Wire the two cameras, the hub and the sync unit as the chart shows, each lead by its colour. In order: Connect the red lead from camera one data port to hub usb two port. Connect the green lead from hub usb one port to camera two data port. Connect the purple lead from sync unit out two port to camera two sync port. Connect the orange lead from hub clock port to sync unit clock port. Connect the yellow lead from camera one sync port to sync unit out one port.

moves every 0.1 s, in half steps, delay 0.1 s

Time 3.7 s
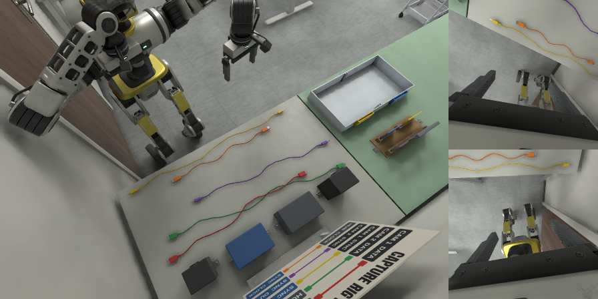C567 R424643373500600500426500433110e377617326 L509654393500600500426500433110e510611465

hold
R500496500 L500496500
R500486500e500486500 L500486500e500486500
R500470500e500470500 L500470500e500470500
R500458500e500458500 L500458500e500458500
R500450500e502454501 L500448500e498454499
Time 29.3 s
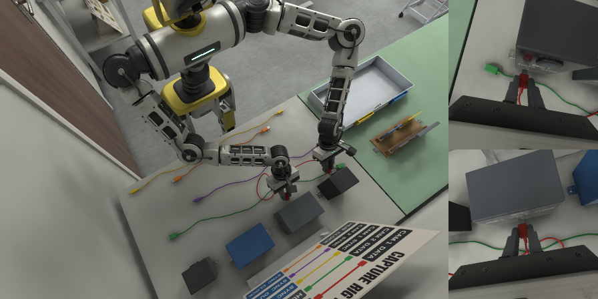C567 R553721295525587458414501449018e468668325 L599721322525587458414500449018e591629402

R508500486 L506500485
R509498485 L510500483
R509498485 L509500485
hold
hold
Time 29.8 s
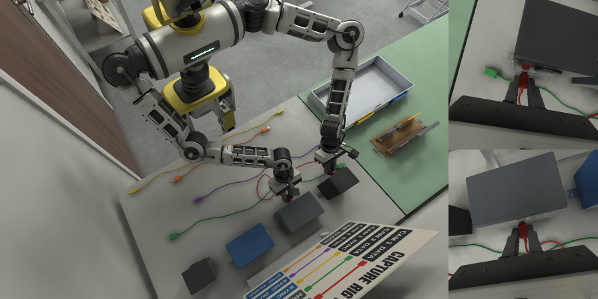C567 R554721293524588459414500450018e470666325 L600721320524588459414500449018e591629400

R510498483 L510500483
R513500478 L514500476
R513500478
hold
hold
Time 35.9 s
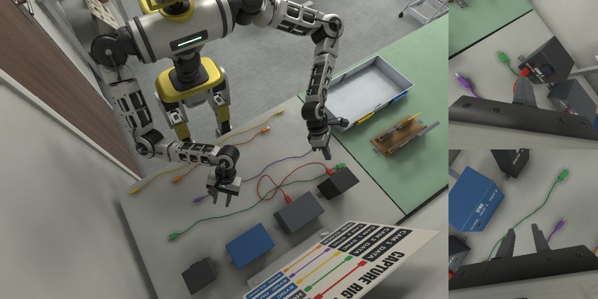C567 R488708286485587453404500529035e429674333 L596708329545572448456467416000e585640423

R436506462500536500500 L530504496482468505500e496512489
R438504463500536500500 L529506498482466505500e495512487
R438504463499534502500 L526506496482466505500
R438504463499534502500 L527508499482466505500
R438504463500534500500e484490486 L527508499482466505500
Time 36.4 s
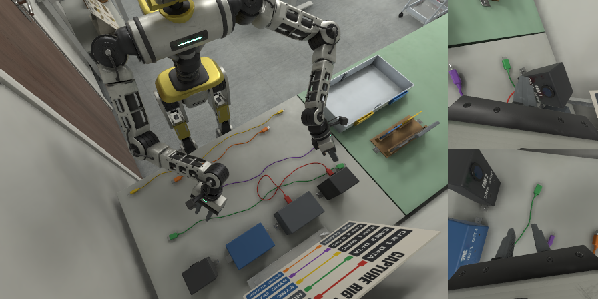C567 R473709276472587459417500556035e425674331 L603709328556567452482453413000e584644420

R440504464500534500500e485488484 L527510499482466505500
R438506463500534500500 L524512500482468505500
R440506464500534500500 L522514499482468505500
R441512465499534502500 L520518500482468505500
R444522468499534502500 L518520499482466505500
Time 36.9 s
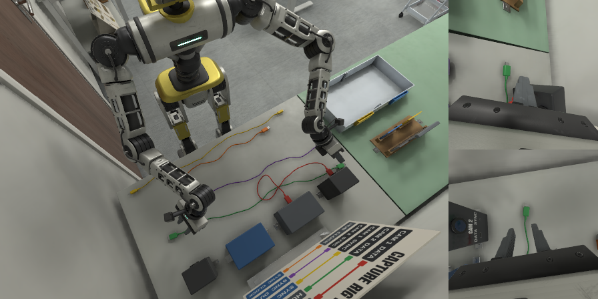C567 R456710266461587470439500579035e422671328 L610712328567563460511439422000e581650416

R454536475498534499500 L515520500482466505500
R466548482498532499500 L510524502482470505500
R482546492500520500500 L505526502489480504500e481528489
R496532498 L502526501e480530495
R500514500 L500516500500498500500e487518499
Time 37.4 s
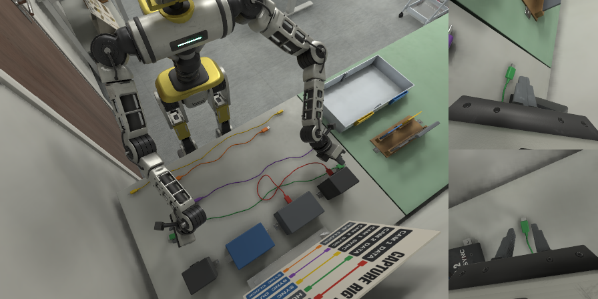C567 R445720261453587482464499593035e425669326 L613718328573562470534430438000e576657411

R500504500
hold
hold
hold
L522516490e486514492
L539534482498502499500e479522479
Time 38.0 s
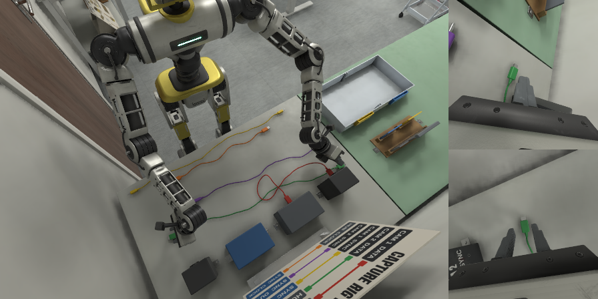C567 R445722261454587482464500593035e425669326 L614721328573561471535430438000e574659411

R500502500 L532538488
L515526496500500500500
L498514510507500503500
L487506523513500506500
L483506532516500509500
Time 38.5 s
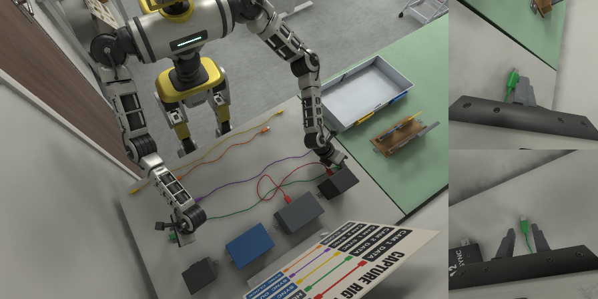C567 R445722261454587482464500593035e425669326 L619727327573563472535432436000e571663407

L482506536517500510500
L483506534517500510500
L482502529516500509500
L486492520518500508500
L491480511522502510535
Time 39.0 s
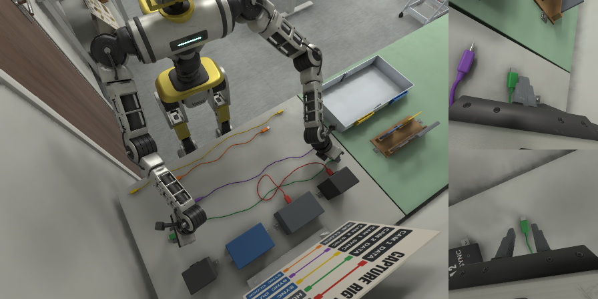C567 R445722261454587482464500593035e425669326 L614728335567571481540443428000e573661412

L492476503527504514500
L489484506532504517500
L485490509534506518500
L483490508535506516500
L481492509535504516500e492486459
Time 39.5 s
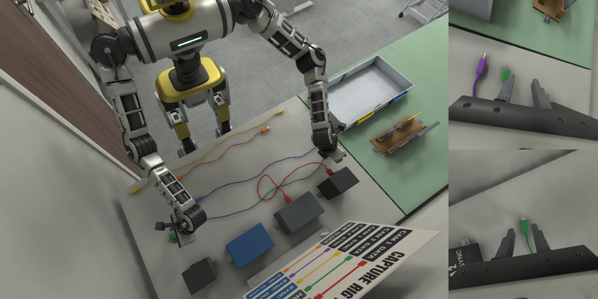C567 R445722261453587482464500593035e425669326 L611723338556583501542473414035e574658407

L479496508532504517500e490486458
L484496506527504514500
L487498505520504509500
hold
L497500501502500501500
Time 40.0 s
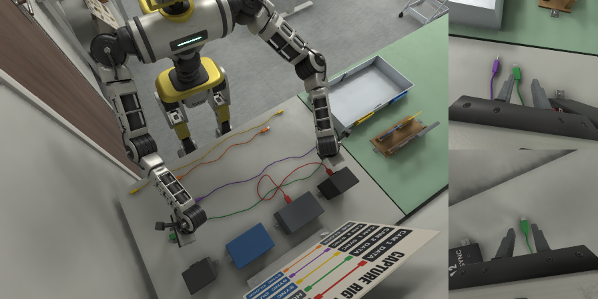C567 R445722261454587482464500593035e425669326 L606722339546587520540500408035e572655397

hold
hold
hold
R499508502500502500496 L503506508500486500496
R497518503 L505512513500474500500
R495522502500502500500 L502516514500470500500
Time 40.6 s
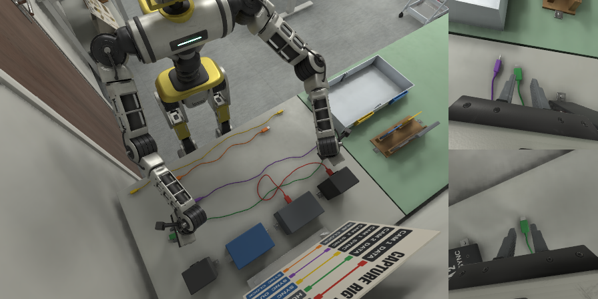C567 R445723261453587482464500593031e425669326 L606723340545587522544500410031e571655397

R494522499 L502516514500470500500
R492520499500502500500 L504518515500472500500
R490520498 L508520512500476500500
R493514497 L507520508500484500500
R496508498 L506516505
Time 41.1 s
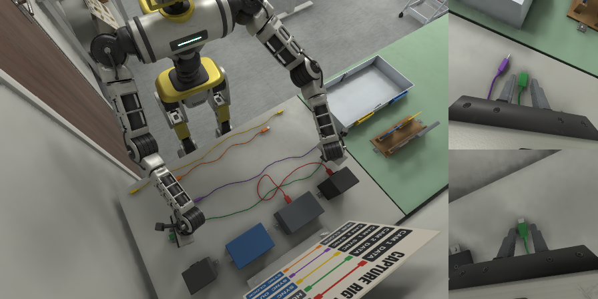C567 R443729261453587483466500594031e426669327 L608728344537587534567500426031e567657391

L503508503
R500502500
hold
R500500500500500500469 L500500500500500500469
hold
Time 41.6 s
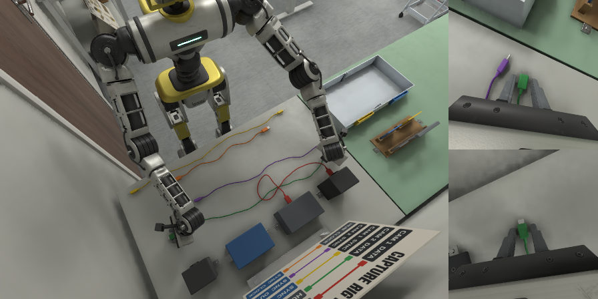C567 R443730260453587483466500594029e426669327 L608730345537587534568500427029e566657390

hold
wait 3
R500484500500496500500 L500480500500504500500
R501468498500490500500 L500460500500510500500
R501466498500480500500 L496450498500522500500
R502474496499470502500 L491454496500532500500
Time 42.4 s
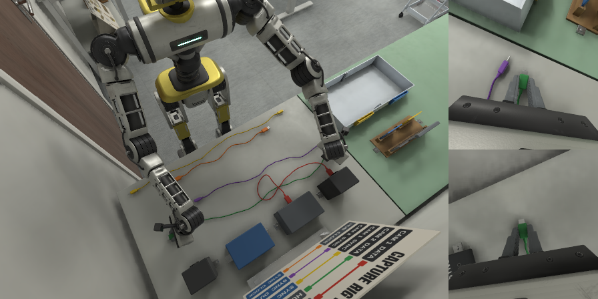C567 R443726260454587481462500593018e424670327 L609725345538587532565500424018e568656393

R502480496499466502500 L483458490502534501500
R503480497500464500500e460506502 L474464484502534501500e522484525
R506480496500464500500 L465472480500536500500
R508480497500464500500 L462480478500536500500
R511480496500466500500 L459490475502536501500
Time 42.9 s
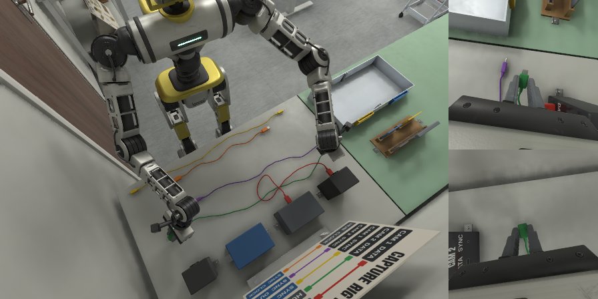C567 R444720259461586468436500577018e414672328 L603715341546587519538500408018e575653402

R511482496500466500500 L460496473500536500500
R512482497500464500500 L458500472500536500500
R516484498500464500500 L457500474500536500500
R521488498503466499500 L455500473499536502500
R522490499502466501500 L455502473500536500500
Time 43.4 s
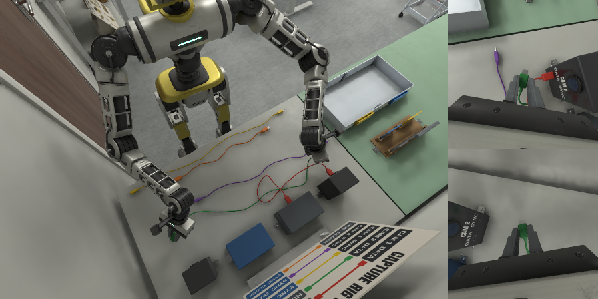C567 R447715259473586457416500554018e406673329 L593713335550586505509500400018e575654403

R525492498500464500500 L455502473500536500500
R524498500500464500500 L455500473500536500500e500496496
R523500497500464500500 L455500473499536502500e501494494
R525502498501464498500 L455500473499534502500e499498493
R525502498501466498500 L453502472500534500500
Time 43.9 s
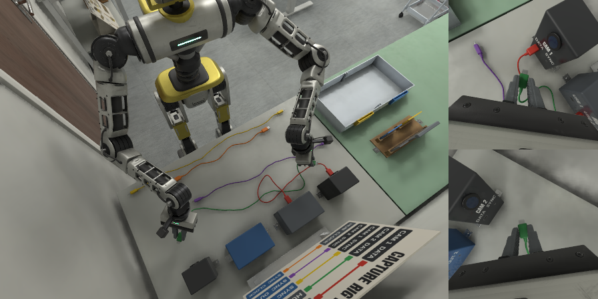C567 R454714258489587451402499520018e402672329 L579713327548587486472500404018e575653402

R526504496500466500500 L453500472500536500500
R525506494500464500500 L452500474500536500500
R523506493500464500500 L455500473500536500500
R521508492498464499500 L454504470500536500500
R521508492498464499500e489488491 L457506469500536500500
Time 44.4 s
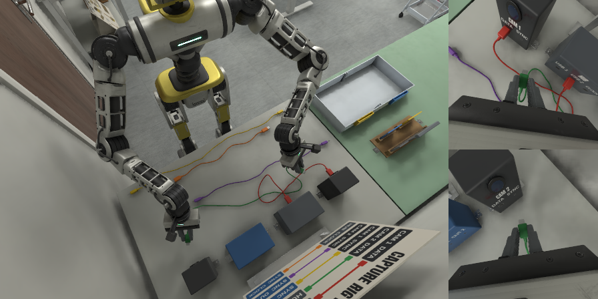C567 R460715257506587451401499487018e400670328 L567714320541587471442500419018e574654400

R519510491500466500500 L460510467499536502500
R516510490500466500500 L467514461499536502500
R517514486500466500500 L482522457500534500500e491496481
R519518482500470500500 L494526455500530500500
R518520480500482500500 L505524465500518500500
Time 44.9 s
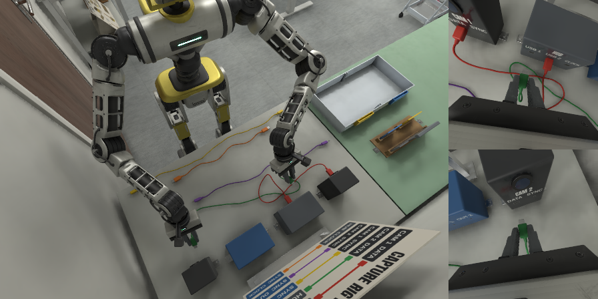C567 R465718254521586455410499456018e398668326 L558717310529587459418500442018e571654396

R514518480 L508520477
R508510488 L508510488
hold
L500500500
hold
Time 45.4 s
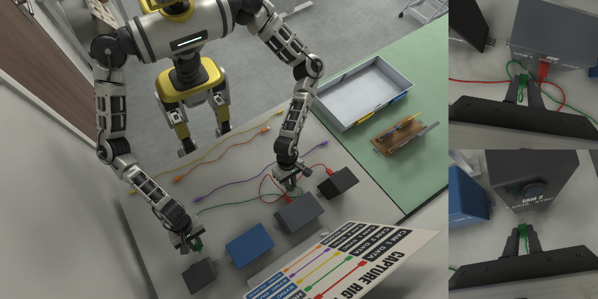C567 R469721250525586456414499449018e403667324 L559721304525587457414500449018e569655393

hold
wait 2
R501498494511500505500 L509498495511500505500
R502498486520500509500 L517498492523498508500
R504496482522500510500 L519496491528498511500
R503496484520500509500 L517496492526498510500
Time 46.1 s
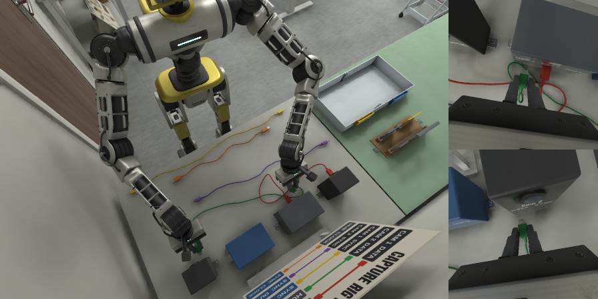C567 R469721248521591465414500449018e407665322 L561721303522592467414502448018e568653390

R504494486513500506500 L514494489515500507500
R506498487 L508498486505500502500
R506500487 L508500488
R508498486 L506500487
R508500486 L510500487
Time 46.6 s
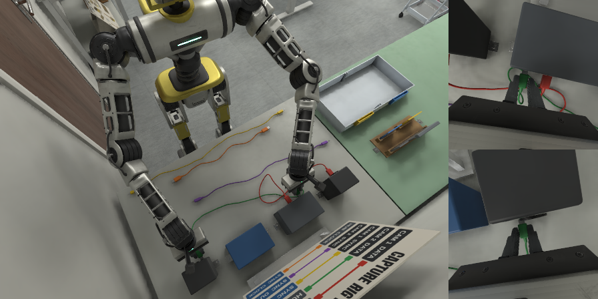C567 R470720245518594472414501449018e417659318 L564720300518595477414504448018e564651383

R509502484 L511500485
R508502486 L511500485
hold
L508500488
hold
R507502490
R510502483 L513500482
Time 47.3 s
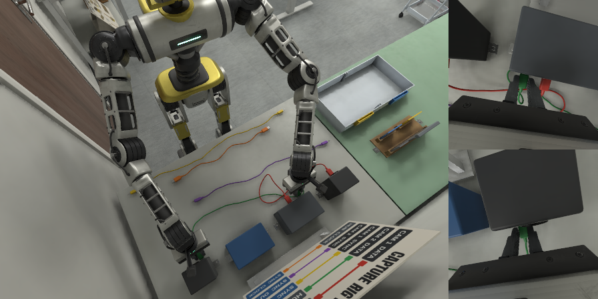C567 R471720244517595473414501449018e421657317 L565720299518596478414504448018e562651381

R514502478 L515500476
hold
hold
hold
R505500494 L503500493
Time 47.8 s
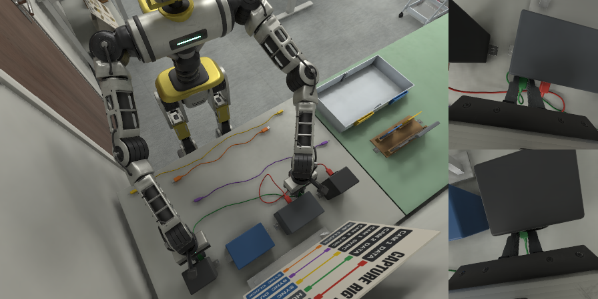C567 R471720243517595474414501449018e424656316 L565720298517596479414504448018e561651379

R499500502 L499500502
R498500504 L498500504
hold
hold
R502500501500500500512 L500498500500500500512
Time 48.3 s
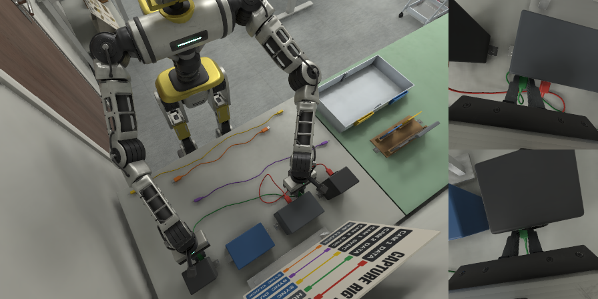C567 R471720243518594471414501449018e420658317 L565720298519595476414504448018e563651381

R501496503 L500496500
R495478506 L495478506
R486460516 L490458517e527480517
R478446534 L480444535
R471442549 L473442549
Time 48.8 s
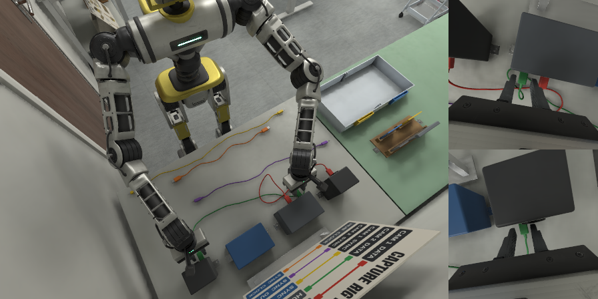C567 R470716245518594471414501449030e416658317 L564716300518595476414504448030e565649383

R471448550 L471450550
R474460543 L476460544
R484480526 L486478527
R496494509 L496494509
hold
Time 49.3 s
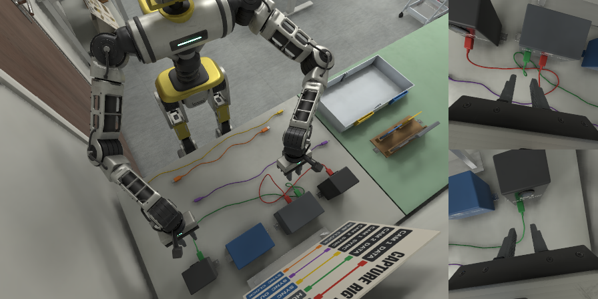C567 R463704256518594471414501449030e400660319 L558704311519595476414504449030e573646391

L500502500
hold
hold
R500500500 B496500495
B484500482
B471501467
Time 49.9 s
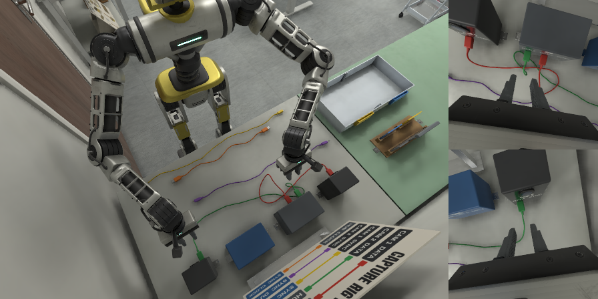C567 R463704256518594472414501449030e400660320 L557704311518595476414504449030e573646391

R494496504 L495494502 B466501462
B473501471
B488500487
R506504496 L505506497
hold
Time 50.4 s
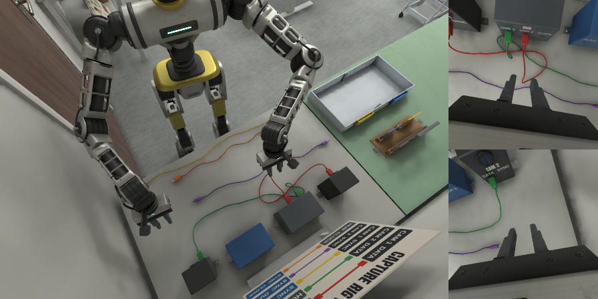C567 R441704269515594469409501458030e385660339 L540704314516595474409504458030e565646392

hold
hold
hold
hold
R511502510500508500500 L517502512500494500500
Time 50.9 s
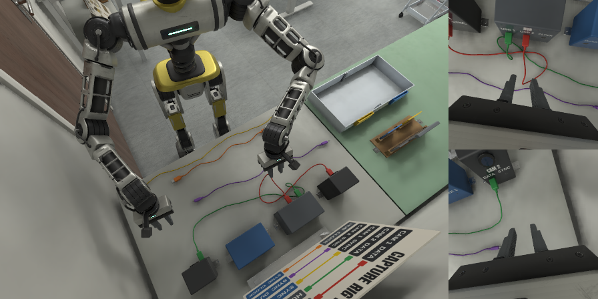C567 R442704268515594470409501458030e386660338 L541704314516595474410504458030e565646392

R522506522497516501500 L536504525499484497500
R527508526497524501500 L548506533497474497500
R524506523496532501500 L550506534497468495500
R521506520495536503500 L550506534497466495500
R520506522495538503500 L548506533497466495500
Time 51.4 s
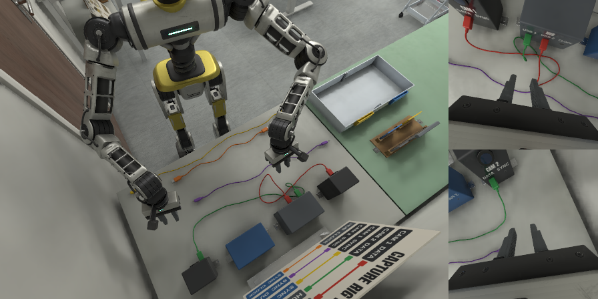C567 R447705273509594466403500475030e389663339 L551705320523594476418505443030e569646398

R522506522497538503500 L549508535497464495500
R522506522497536503500 L549506535497464495500
R522506522496536501500 L549506535497466495500
R520506522496536501500 L549506535497466495500e513494523
R521506524495536503500 L549506535497464495500e512492521
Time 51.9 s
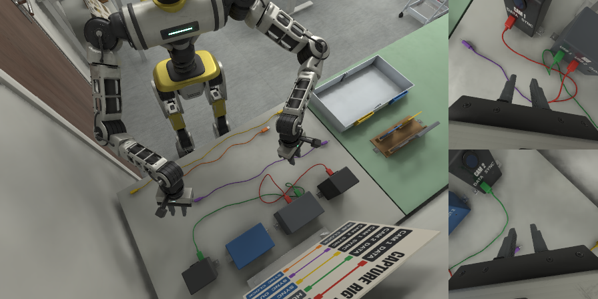C567 R453707278494592462400498509030e398667341 L564707329533593483441506419030e573647405

R521506524497536503500 L550504534497464495500
R521508524497536503500 L549506535497464495500
R521506524495536503500 L549506537497464495500
R521506524495536503500 L547506535497466495500
R521508524497536501500 L549504535497466495500
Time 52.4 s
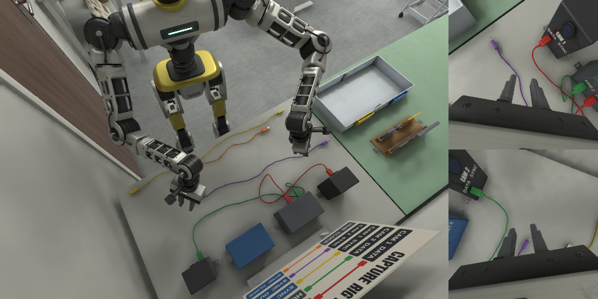C567 R459709285479590462409497542030e409670343 L577708339542591493472506404030e575646410

R520510523497538501500 L549506537497464495500
R520512523495538503500 L549506537497464495500
R520514523495536503500 L546508534497466495500
R520516523495536503500 L546512534497466495500
R516520520496536501500 L546518534497464495500
